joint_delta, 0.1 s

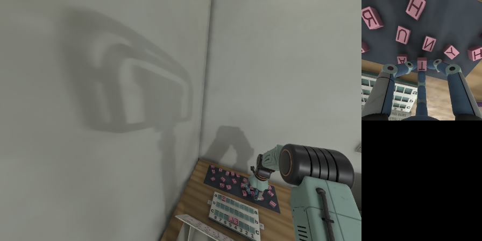R joints 27 44 85 6 43 101, 489 -263 30, 0 0 -100, -66 -75 0, 20, tips 0 -18 146, 16 10 146, -14 7 145. Torso joints 261. Base. Camera 65 203 742, 90 -7 -44, -7 -100 0

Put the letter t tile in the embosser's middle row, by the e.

R501482501497519495496t500501499i498497499m500500500
